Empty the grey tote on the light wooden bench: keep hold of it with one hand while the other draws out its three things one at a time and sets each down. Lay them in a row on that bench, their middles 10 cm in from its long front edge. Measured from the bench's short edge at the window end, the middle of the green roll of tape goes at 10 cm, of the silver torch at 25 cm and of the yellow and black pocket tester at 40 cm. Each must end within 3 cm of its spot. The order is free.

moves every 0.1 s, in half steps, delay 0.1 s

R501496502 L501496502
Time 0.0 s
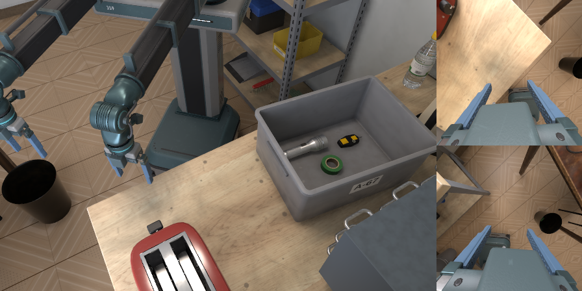C552 R355700398500600500404500527080e361637423 L437700375501600500404501528080e443637400

R515496500496498499500 L507496508499498502500
R537496497492494500500 L517496516500494506500
R561494494485490500500 L529494527502488512500
R578492489481488500500 L537494533500484515500
R593490488477486501500 L545492538499482517500
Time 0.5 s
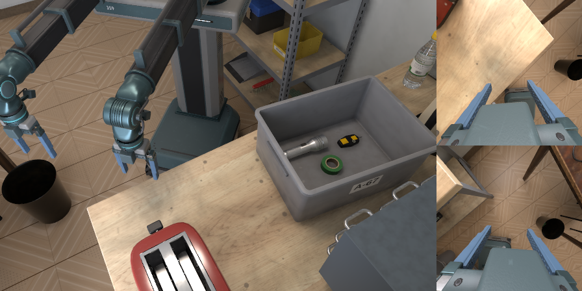C552 R365699396501600491402503522080e368637426 L442700379494600500402494521080e449637403

R601488488475484501500 L548490542500482519500
R603486489475484499500 L548490542501480518500
R605484487475484499500 L548488542501480518500
R605482487475484499500 L550486541500480521500
R605478489475484499500 L550486541500480521500
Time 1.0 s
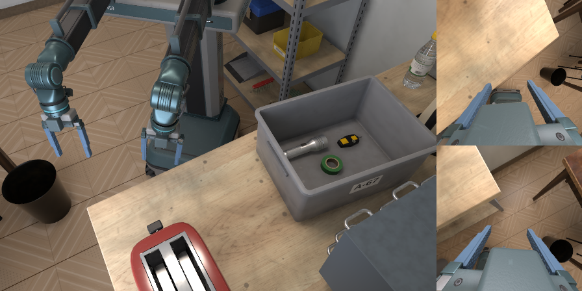C552 R393697393503595469400505506080e391637437 L455698390477597497403477503080e469637416

R603476489477484499500 L550484539501480518500
R603474489477484499500 L550482539501480518500
R605472489477484499500 L552482539501480518500
R604472491477482499500 L552482539501480518500
R602470492477482499500 L552480539500480519500
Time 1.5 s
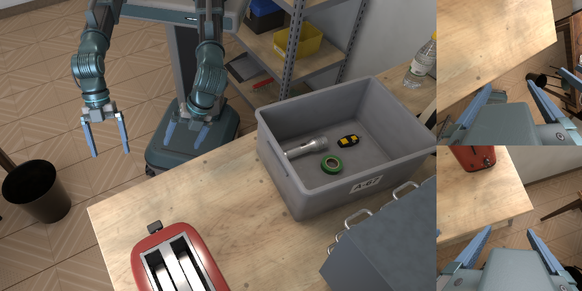C552 R422691389510586450401505489080e412636446 L469694400460591492410459484080e490636430

R603468494477484499500 L551478537500480519500
R603466494475484499500 L553476536502480520500
R603464494475484499500 L555476536502480520500
R603464496477484499500 L557476535501480518500
R603464496477484499500 L559474534501480518500
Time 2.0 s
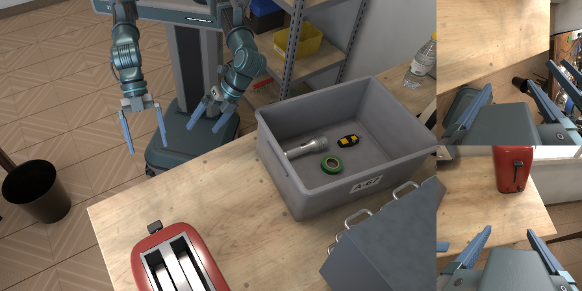C552 R451683387519573434404501474080e431636453 L484689410446583483424444467080e510636444

R601462496477484499500 L560474532501480518500
R602462498477484499500 L563472529501480518500
R602462498477482501500 L565472528501480518500
R602462498477482501500 L566472526501480518500
R602462500479484500500 L568470525501480518500
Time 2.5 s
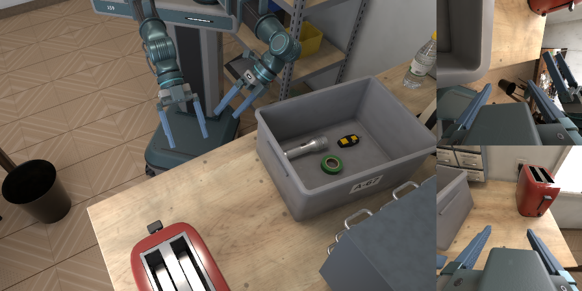C552 R480673386530558424409493459080e450636457 L502682418436572473443432453080e529636457

R602462500480484502500 L570468525500480519500
R603464502480482502500 L574468523500480521500
R603468502480482504500 L574468523502480520500
R603472502481482508500 L576468523502480520500
R604478504484482509500 L578468522500480521500
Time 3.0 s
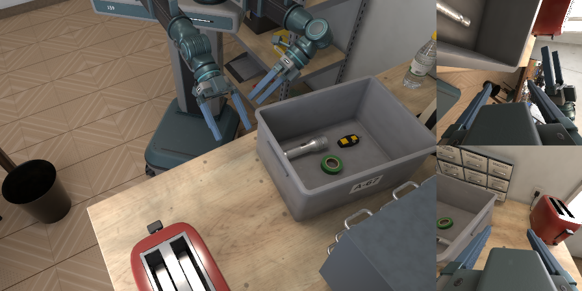C552 R509665385540545420417481447080e469636458 L523674424430559460468424444080e549636468

R604488506488482514500 L580466522500480519500
R604500504491482519500 L580466522500480519500
R602508505496482522500 L580466522502482520500
R602516505497482526500 L582466521502482520500
R600522505500482527500 L581466519500482519500
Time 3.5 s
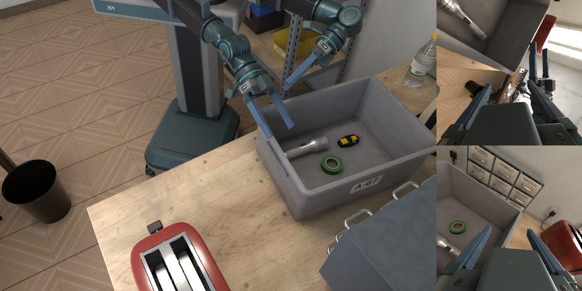C552 R539665386546545424432463437080e491637455 L546666430429546447494421439080e569637479

R599528503502484529500 L583466519500482519500
R597530504503484530500 L578468516500484519500
R595532504505484530500 L571470514499484517500
R589532504506484527500 L558476512500486513500
R580528503506486525500 L543480510499490509500
